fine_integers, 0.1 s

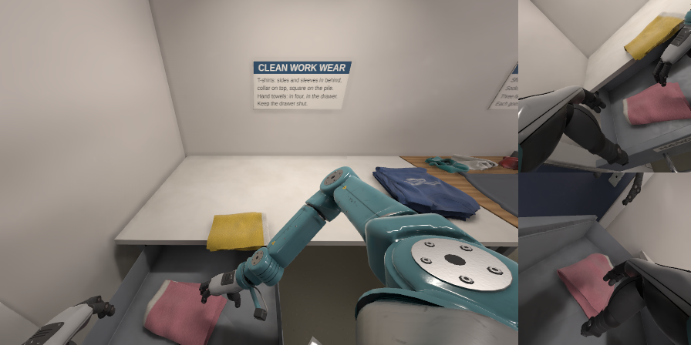R 410 -165 752, 12 9 -99, 76 63 15, 86, tips 15 -4 125, 21 97 126, 4 97 125. L 455 74 902, 7 -4 -100, -85 52 -9, 88, tips 15 5 125, 21 -98 125, 4 -98 126. Base. Head -45 30. Camera 145 -64 1354, 61 -61 -50, -71 -71 0
40963,-16492,75211,13065,27726,2097,8581,1513,-357,12453,2083,9732,12567,406,9717,12527,45537,7415,90219,-15173,26992,-1175,8766,1457,466,12468,2102,-9792,12539,405,-9807,12552,0,0,0,-7845,5252

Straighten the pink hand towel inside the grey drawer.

41120,-16344,74830,13260,27600,2149,7066,1514,605,12454,2083,8816,12567,406,8701,12526,45544,7391,90192,-15195,26980,-1173,8807,1466,497,12462,2098,-9796,12521,405,-9866,12549,0,-3,3,-7844,5255
